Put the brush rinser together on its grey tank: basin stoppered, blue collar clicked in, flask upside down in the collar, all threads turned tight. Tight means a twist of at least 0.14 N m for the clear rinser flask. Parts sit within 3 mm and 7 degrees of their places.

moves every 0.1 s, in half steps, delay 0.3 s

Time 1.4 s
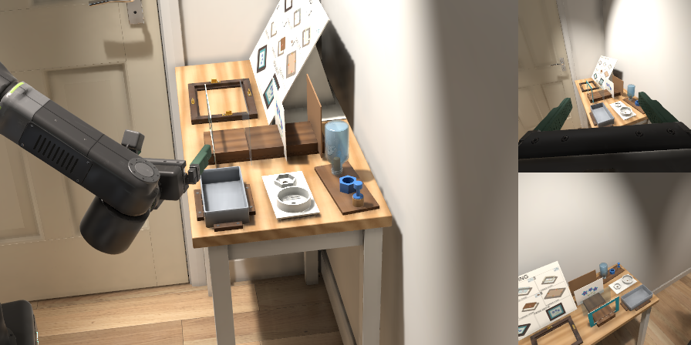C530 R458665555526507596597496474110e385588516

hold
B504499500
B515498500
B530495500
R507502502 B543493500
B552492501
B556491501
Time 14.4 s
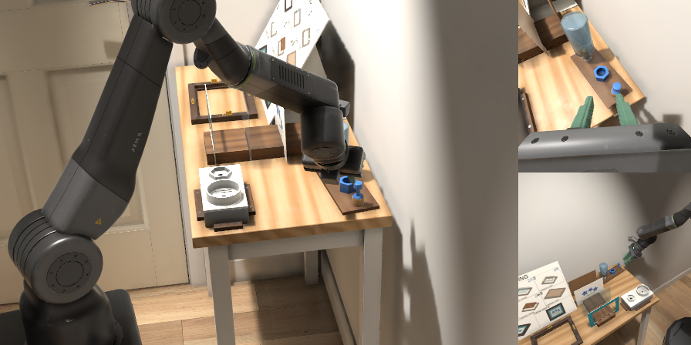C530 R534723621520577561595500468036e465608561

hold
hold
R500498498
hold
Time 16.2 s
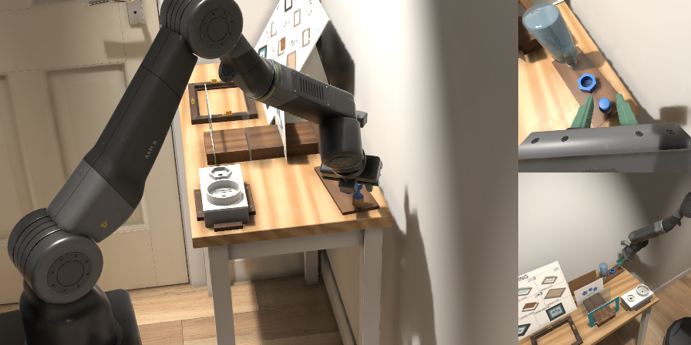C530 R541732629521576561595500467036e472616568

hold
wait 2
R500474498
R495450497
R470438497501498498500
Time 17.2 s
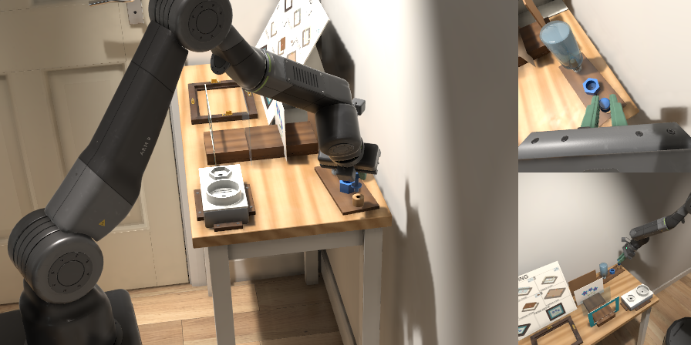C530 R537722628521576562595499468016e463608564

R399478499496494501500
R397484499496490501500
R397490499494490501500
R396498497494490501500
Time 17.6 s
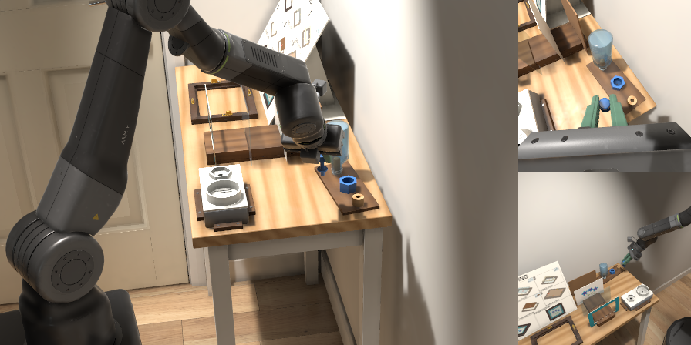C530 R517714629520577561596497472016e448599560

R394504498494488501500
R397514499493486504500
R405522499491486504500
R423528497491488504500
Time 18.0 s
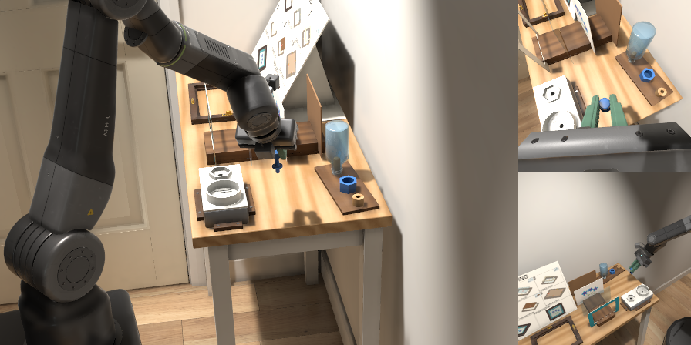C530 R494712629515579559598497479016e436594556

R445530495493492504500
R467532498493494504500
R481528499495496503500
R493516498497498503500
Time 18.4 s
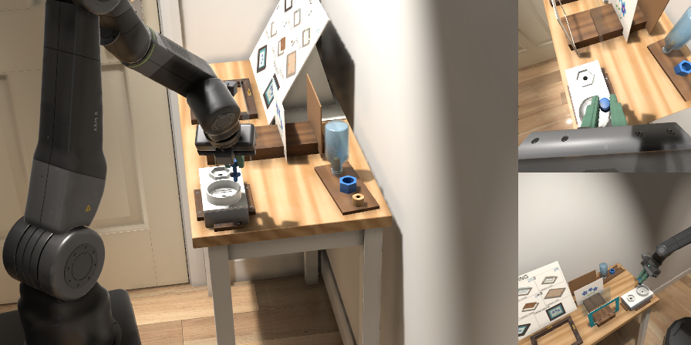C530 R475718629508583555599498489016e431593558

R499504496
hold
hold
hold
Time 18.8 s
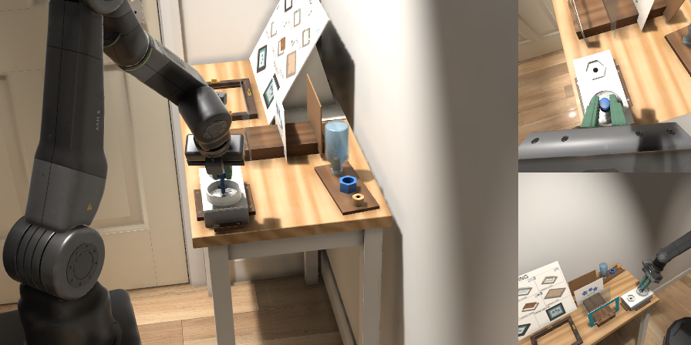C530 R471723629505585552600500491016e432594561

R500504498
R500508498
R501508498
R501506498
R500502500502500500500
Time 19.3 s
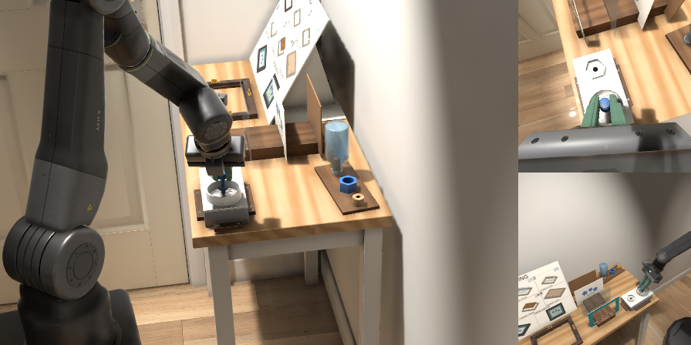C530 R471724628505585552600500491016e432595562

R498500500504500499500
R500500498508500500500
R499500496512500499500
R499502494515500500500
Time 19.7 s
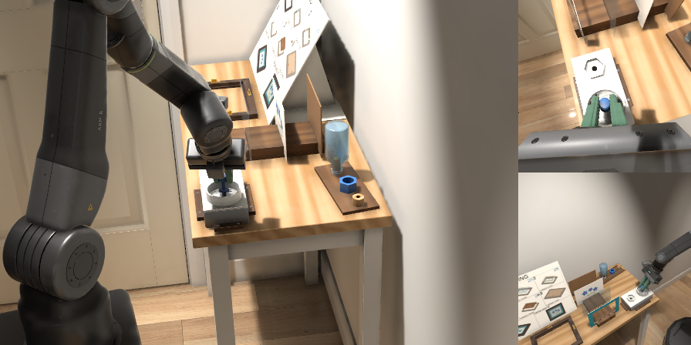C530 R471725629505585553600500491016e433595563

R498504492515500500500
R500504492514498499500
R500504494510498499500
R499508496506500500500
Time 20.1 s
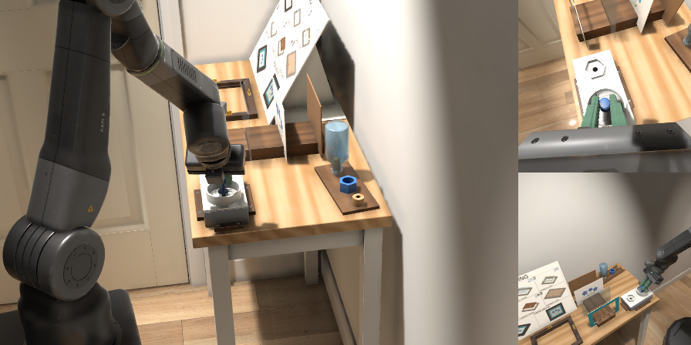C530 R471726628505579561600501491016e437596561

R500510498502500500500
R500506498
hold
R500500498
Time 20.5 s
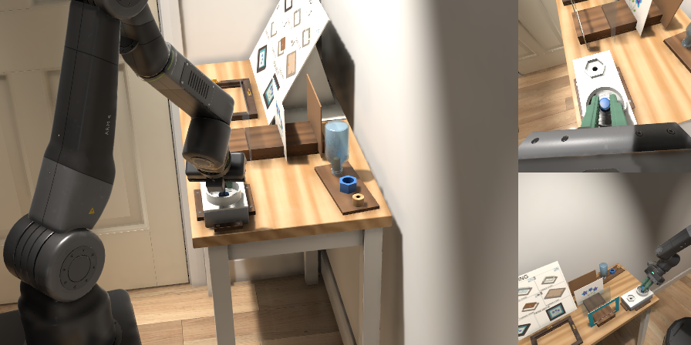C530 R471727627506576565600500491016e440597562

hold
R500500498500500500516
hold
hold
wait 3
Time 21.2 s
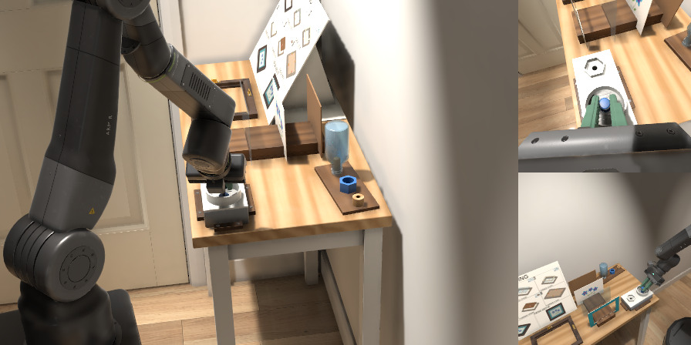C530 R471728627505576565600500491032e441597562

R502476491501502498500
R511452485503502497511
R540448486505504497500
R575458495507506496513
R595480507504504499500
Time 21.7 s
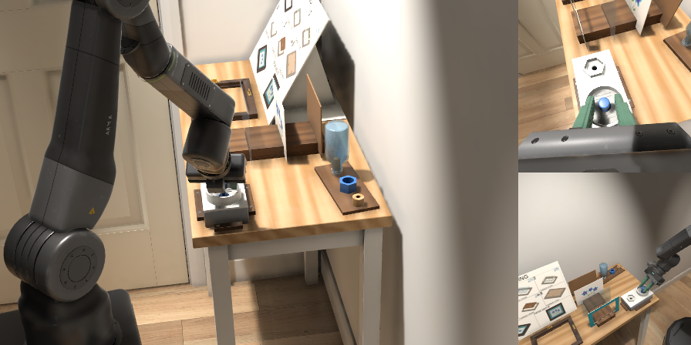C530 R472724626507575566600499490042e437594558

R601504516500502502500
R600518522499500502500
R599522523499498502500
R597524523499496502500
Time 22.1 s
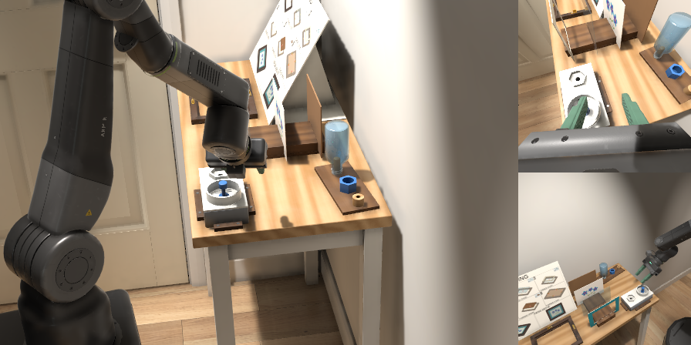C530 R489718626509573568599499488056e444596557

R597526523498496500500
R595530524496496501500
R590530523496496501500
R577526520498496499500
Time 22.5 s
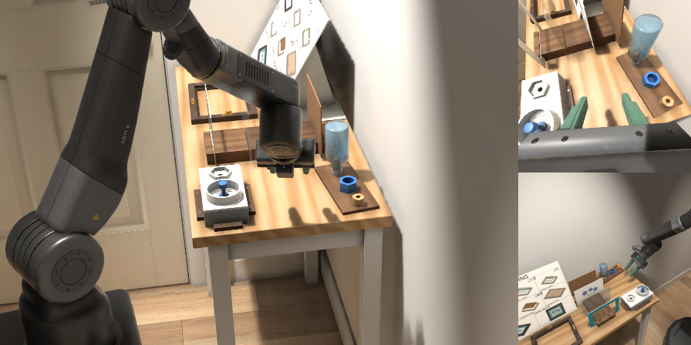C530 R511723631506574567599501490056e459606564

R560520518
R545516515
R534514512501500498500
R520508505
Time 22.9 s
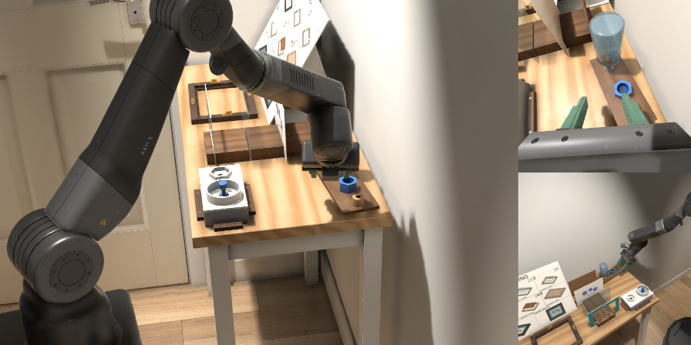C530 R530730636503576565600501493056e471617570

hold
hold
hold
hold
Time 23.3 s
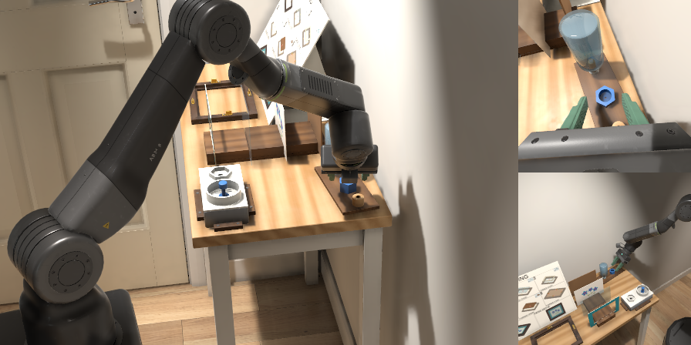C530 R536733639504576565600501494056e475620571

hold
R499510511500500498500
R500522523
R500524523
R500516515
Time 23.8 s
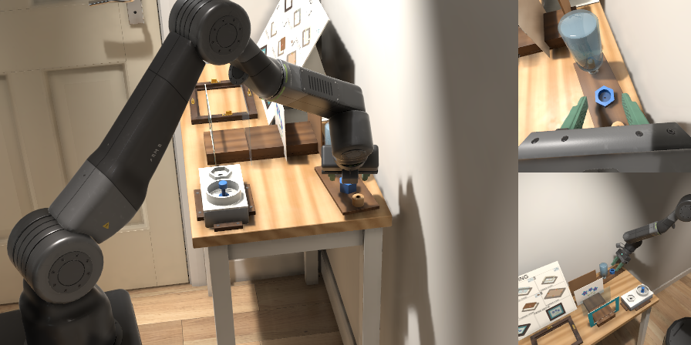C530 R536733639504576565600500493056e475621572

R500506506
hold
R498498499
R498498499500500500467
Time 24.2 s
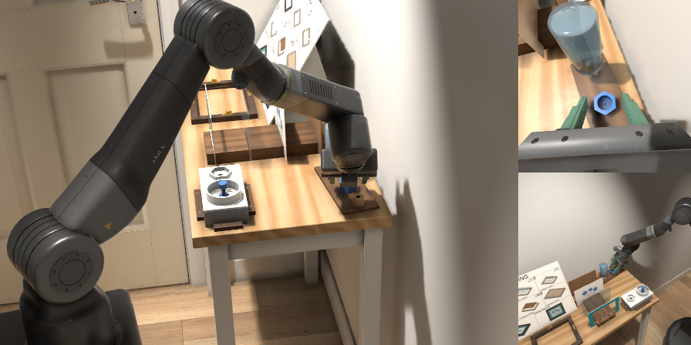C530 R536737644505576565600500493056e476624575

hold
R500498498
hold
hold
hold
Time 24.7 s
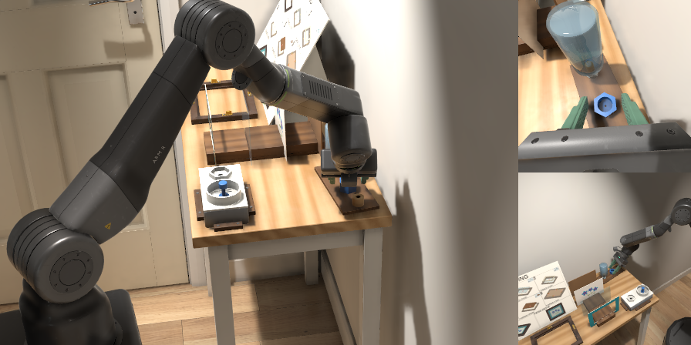C530 R536737644505576565600500493034e476624575

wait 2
R491484498
R481472499500498500500
R457468503500492500500
R433470505498486500500
R415468505498478499500
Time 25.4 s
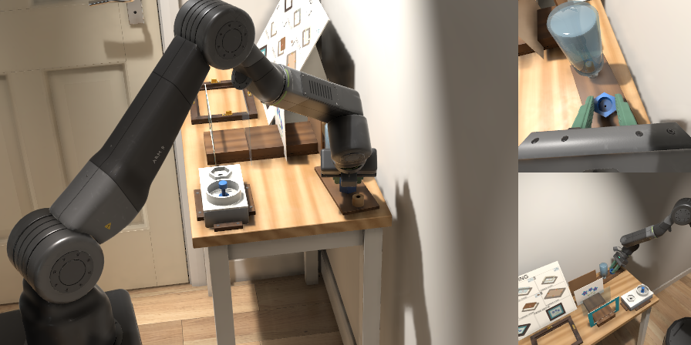C530 R535736644504576565600500494034e474622575

R404468506498472499500
R402470504498470499500
R402472504497470497500
R403472506497470497500
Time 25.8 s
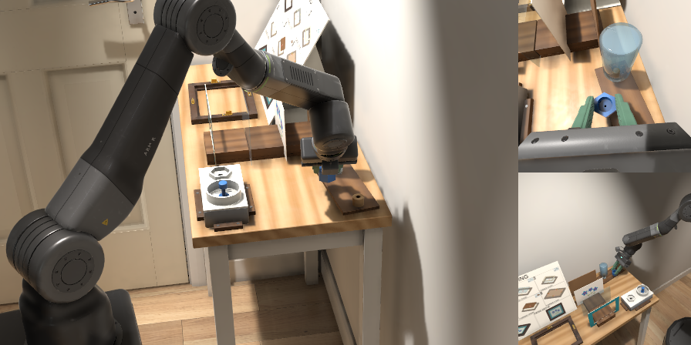C530 R520729645497577564600499507034e465614574

R401470507498470499500
R402472504500468498500
R402474504500468498500
R404482504500468498500
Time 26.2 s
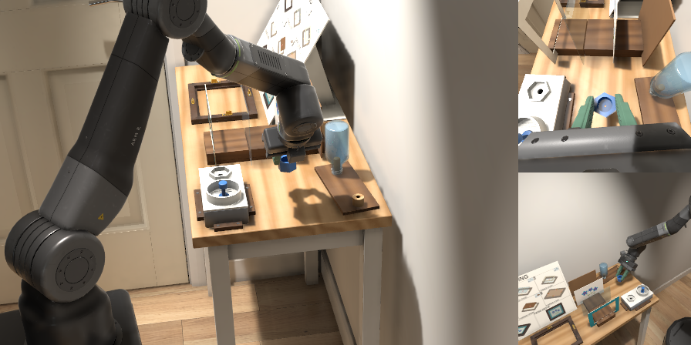C530 R498723647485578560596497529034e454607573

R410492502500470498500
R430508501498478500500
R452518500495486503500
R473524499495492503500
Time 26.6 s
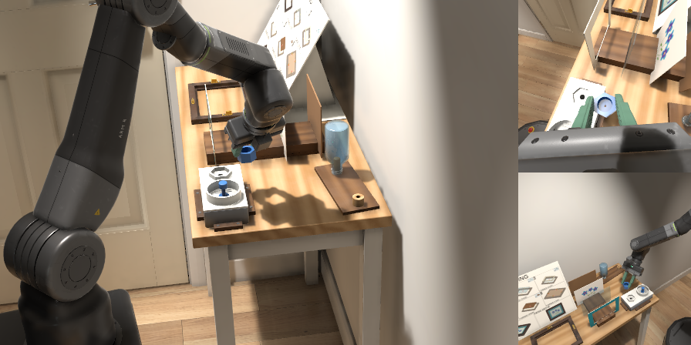C530 R477719648472579554586495551034e445603573

R487522497497496503500
R495514497
hold
hold
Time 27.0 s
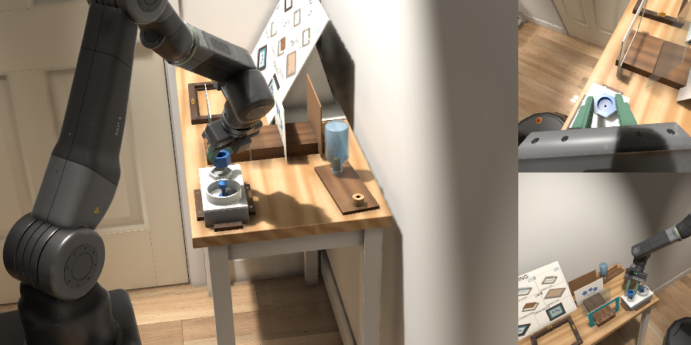C530 R468723649466580549581498559034e445605576

hold
R500500498
R501504496498500500500
R501508496
R500506498
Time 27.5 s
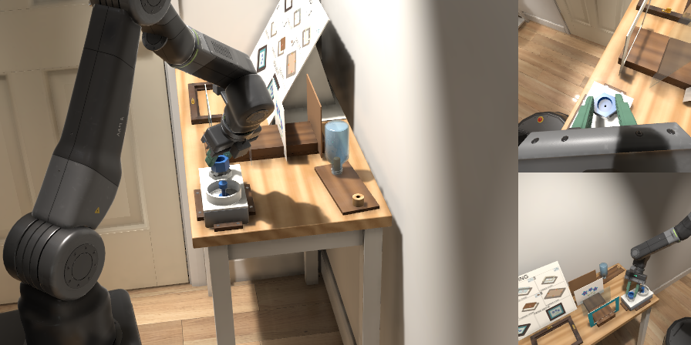C530 R468724649465580548580499559034e445605577

R496502501
R496500501502500501500
R498500499505500503500
R500502498507500504500
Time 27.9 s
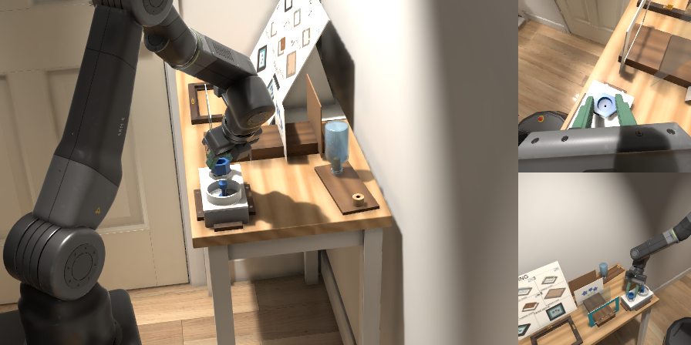C530 R468726649465581548580500559034e446606578

R499504496508500506500
R501506496505500505500
R500506498
R500504498
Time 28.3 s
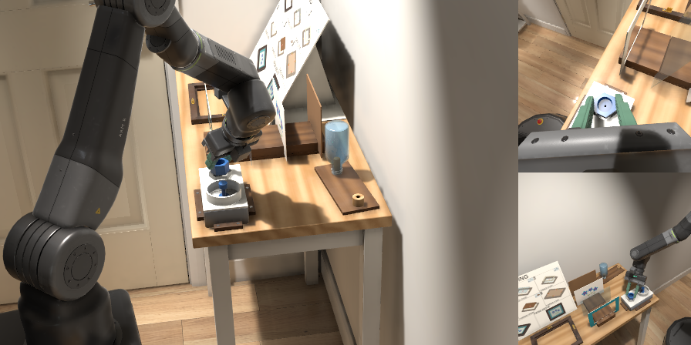C530 R467726649463578551580499559034e448607578

R499506496
R499508496
R499510496
R499514496
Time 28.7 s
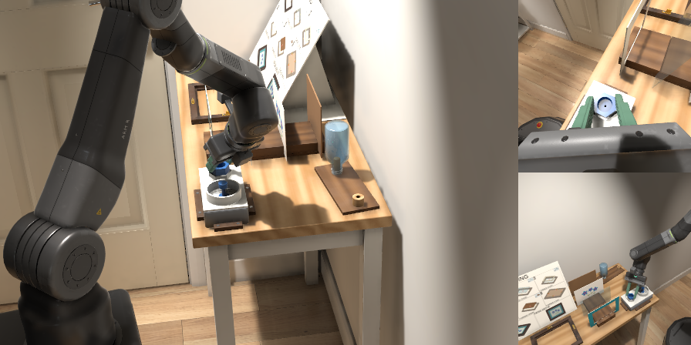C530 R468728649462576552580500559034e449608579

R499518496498500500500
R499514496
R500508498
R500504498
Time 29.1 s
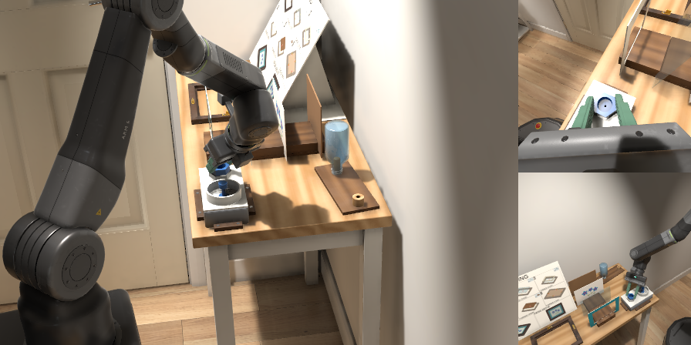C530 R468728649461575553580499559034e450608579

R500500498
hold
hold
R499498496500502500518
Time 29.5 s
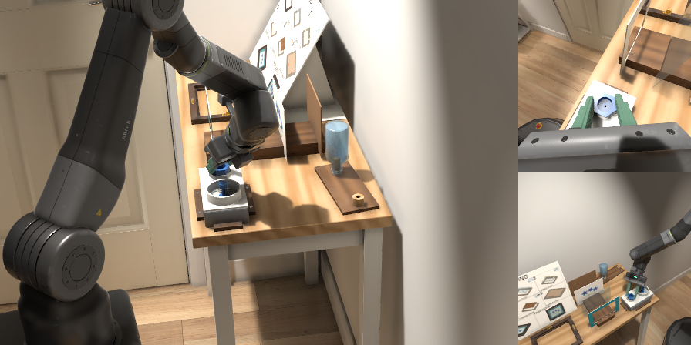C530 R468728649461576553580500559034e450608579

hold
hold
hold
hold
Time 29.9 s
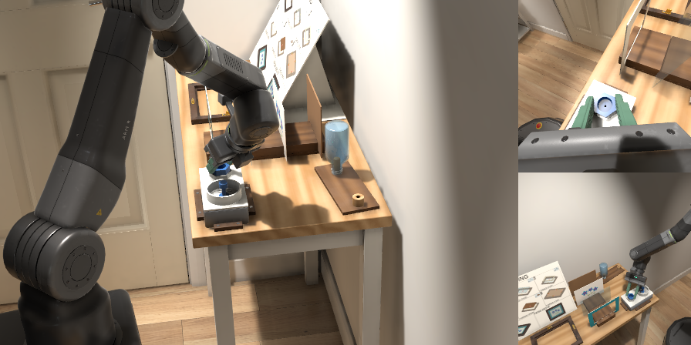C530 R468728648462576553581500559034e449608578

hold
hold
hold
R509476494501498498500
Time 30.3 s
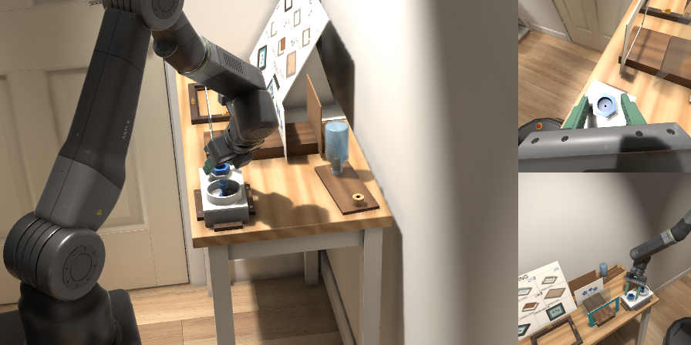C530 R468728648462576553581500559052e449608578

R522452490504496493518
R548442494504484483500
R571446505503468472528
R582456512500458469500
R584464514496454466500
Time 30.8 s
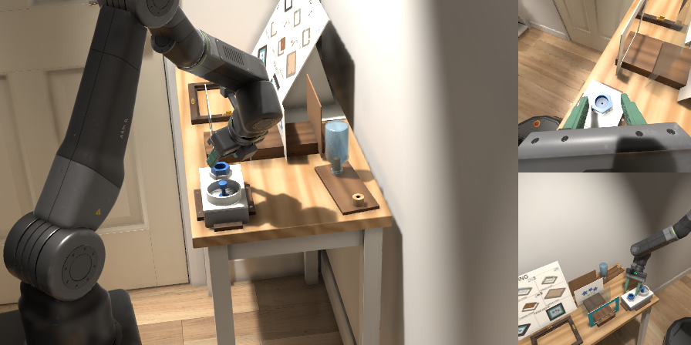C530 R473720647464577552577493563052e448605574

R585468518491454465500
R587468519487454464500
R590468521485454465500
R592468520482456463500
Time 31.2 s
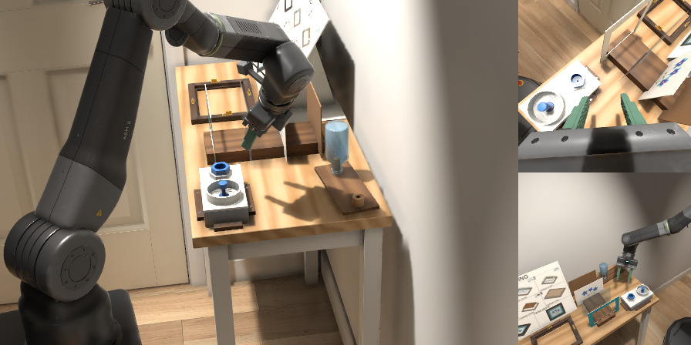C530 R492712651469587538548480586067e452608577

R598476521479460464500
R600484520477464465500
R589502519476472471500
R572518515480482478500
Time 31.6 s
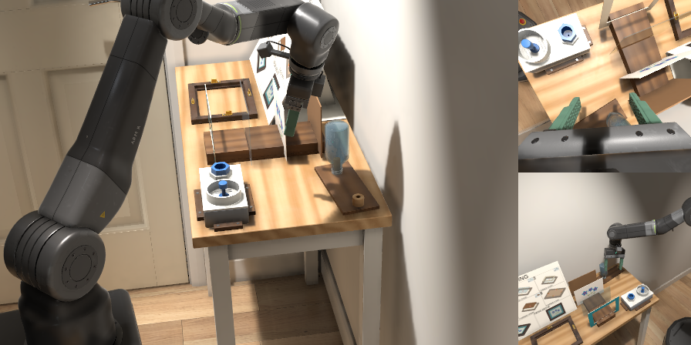C530 R513705655485597517511485598080e457618586

R548530511489490488500
R528530505495496495500
R513518501
R502506500
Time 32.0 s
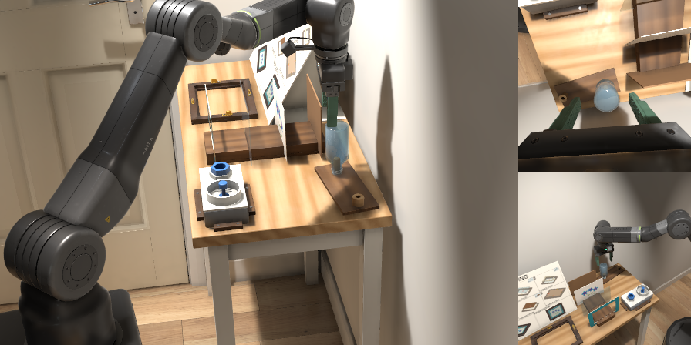C530 R530708659499600501494499600080e464632596

hold
hold
hold
hold
R500518498500500498500
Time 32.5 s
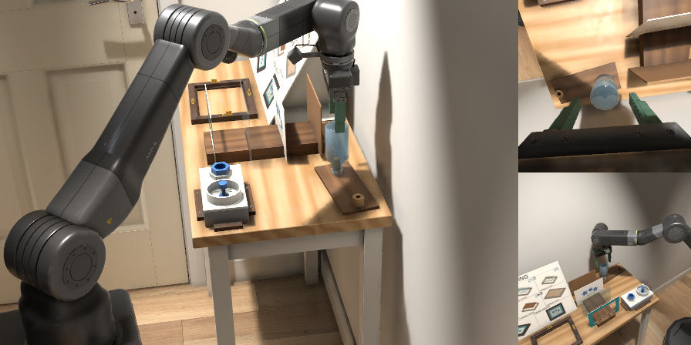C530 R532711660500600500494500600080e465634598

R500536498
R498542499
R498538499
R499530496
R499520496
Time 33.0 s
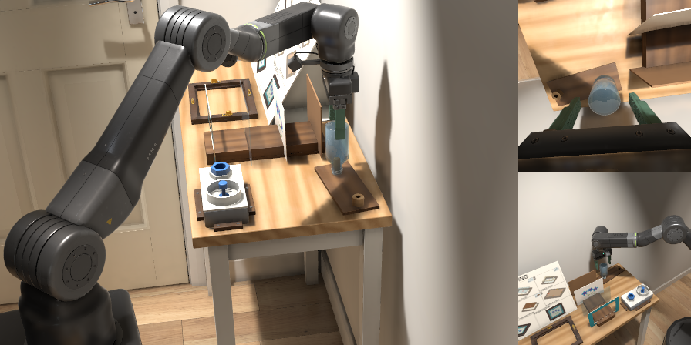C530 R532717660500600500494500600080e465636599

R500510498
hold
hold
R497496497500500500460
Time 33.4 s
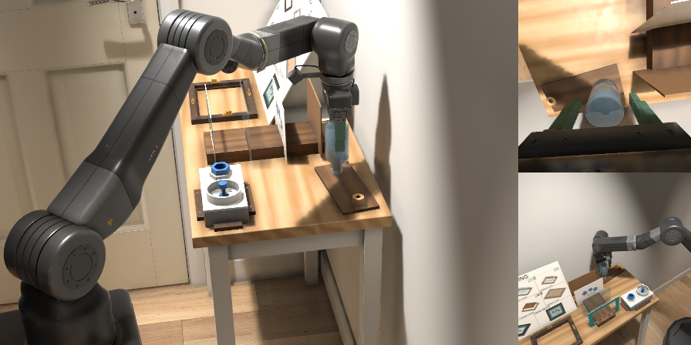C530 R532723660500600500494500600080e466638600

hold
hold
R500498498
hold
hold
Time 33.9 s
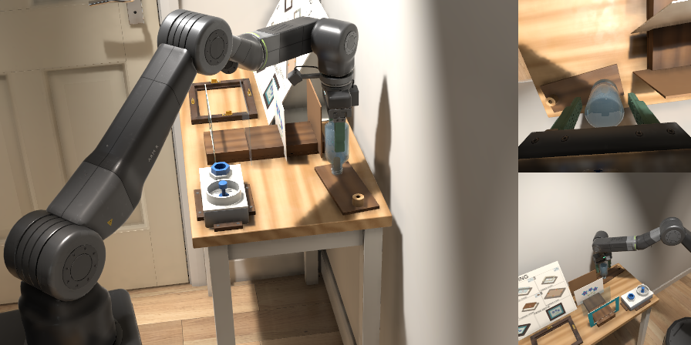C530 R532723660500600499494501600054e466638600

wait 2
R500472498
R498446499
R493426496500496500500
R486424495500486500500
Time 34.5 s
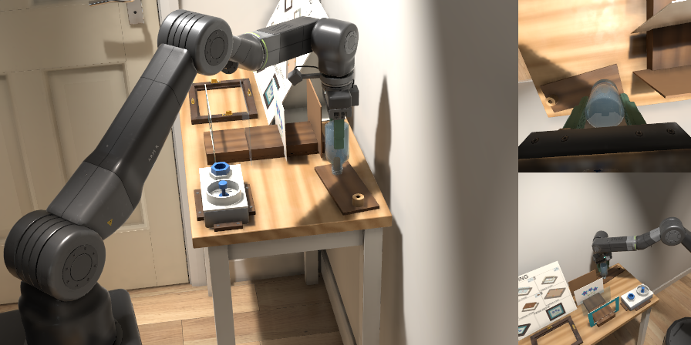C530 R532722660500600499494501600051e466637599

R469434493500456500500
R454452491499428502500
R452466489499414502500
R454476489499412502500
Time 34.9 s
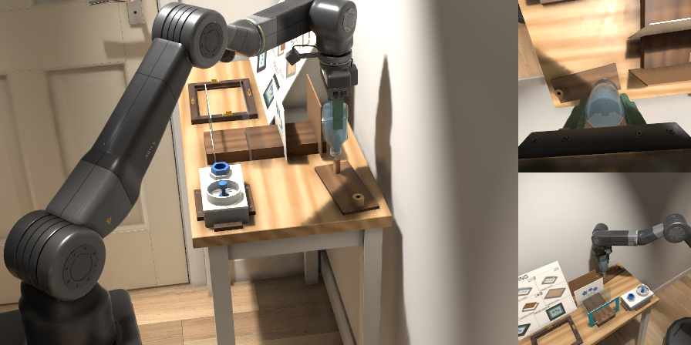C530 R530707659500600500485500599051e462630596

R454482489499410504500
R454484489499410504500
R456484488499410504500
R454486489501410504500
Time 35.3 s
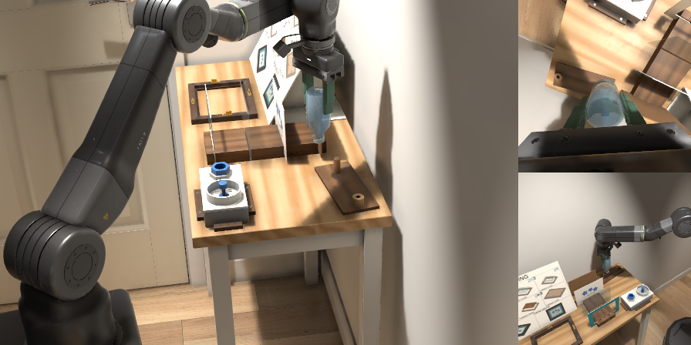C530 R519701658499600499428500569051e455622593

R454488489501412504500
R454490489501412504500
R452492489499410504500
R452492489501410504500
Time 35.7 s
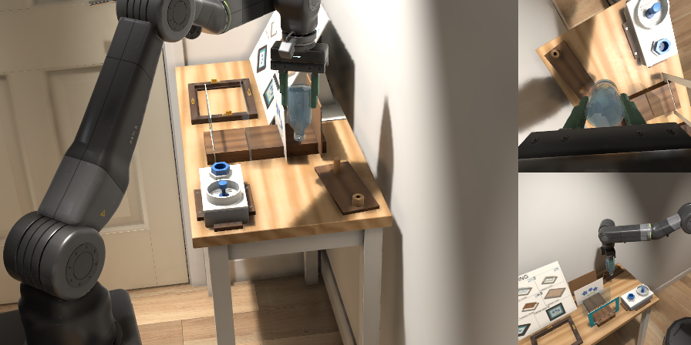C530 R509698656497600498400498507051e450616590

R454494489501410504500
R454496489501410506500
R454498489501412506500
R454500489501412506500
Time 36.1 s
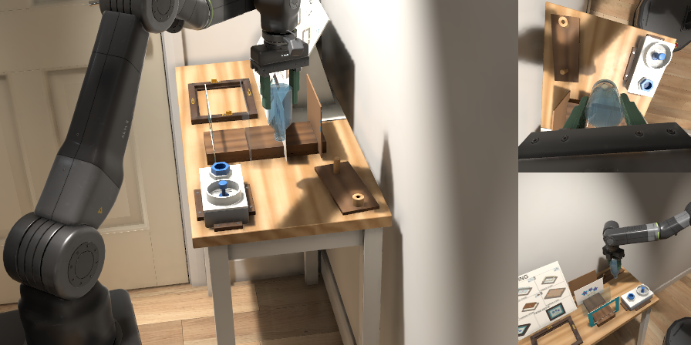C530 R499697654497600496418495442051e444612587

R454502489501410506500
R454502489502410508500
R454504489502410508500
R454508489502412508500
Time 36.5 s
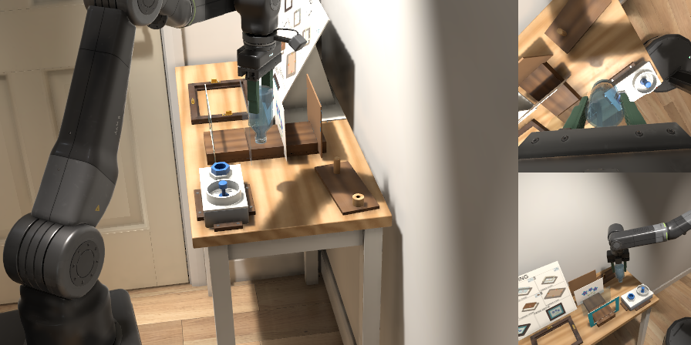C530 R489697652496600494474493404051e439608585

R454512489502412508500
R456514490504414507500
R458518490504426507500
R465522490501442506500
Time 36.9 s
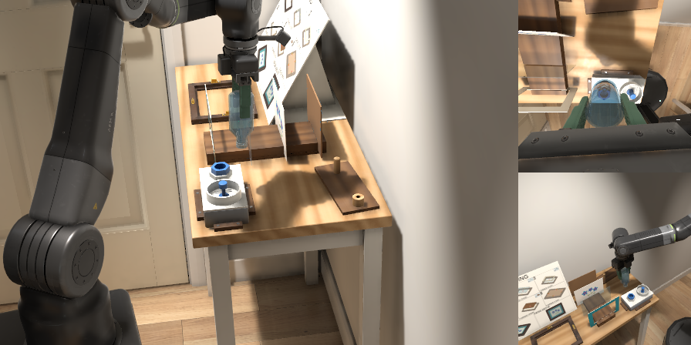C530 R479699650495600492541495409051e434605583

R473526492501462504500
R484526496500480502500
R493516496500492500500
hold
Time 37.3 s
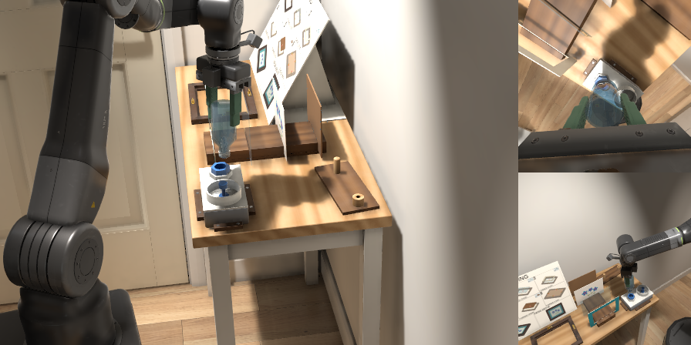C530 R471704649494599491581499441051e431604583

hold
hold
hold
R500502498
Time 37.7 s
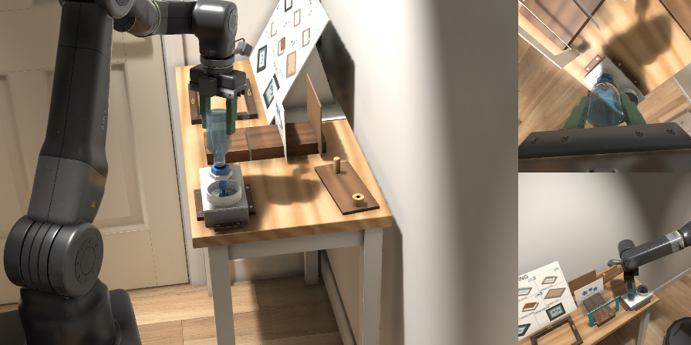C530 R469707648495599491584499446051e431605583

R500508498502498501500
R501508498
R502502500500500500500
R500500502501500498500
R500500500503500497500
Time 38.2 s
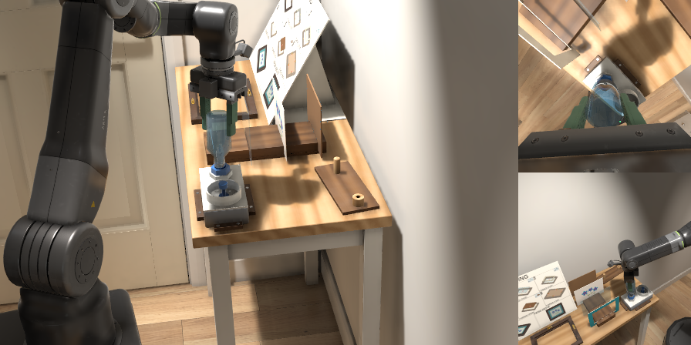C530 R470708648494599492585500447051e431605583

R499500494507500496500
R496500493509500496500
R496502493509500494500
R496504493507500494500
